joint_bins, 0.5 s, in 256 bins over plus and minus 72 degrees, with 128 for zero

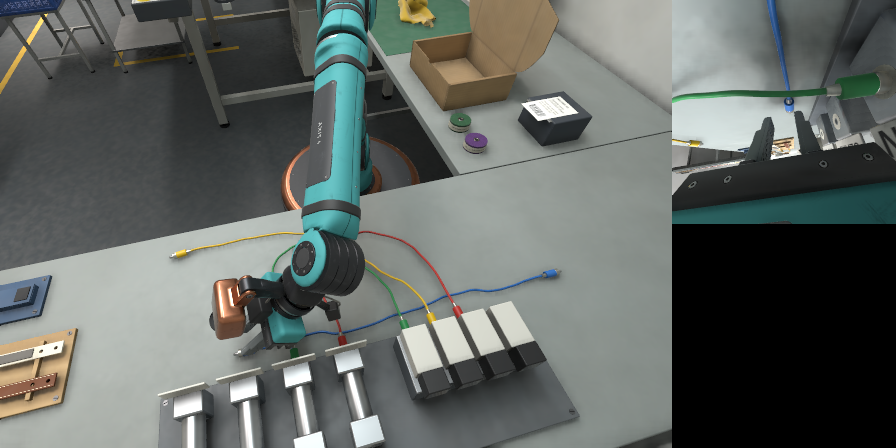R joints 0 14 95 -46 60 87, 845 -145 37, 26 -63 -73, 92 38 0, 30. Camera 1035 35 625, -60 -6 -80, -7 100 -3

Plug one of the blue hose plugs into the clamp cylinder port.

128 129 128 127 127 130 69
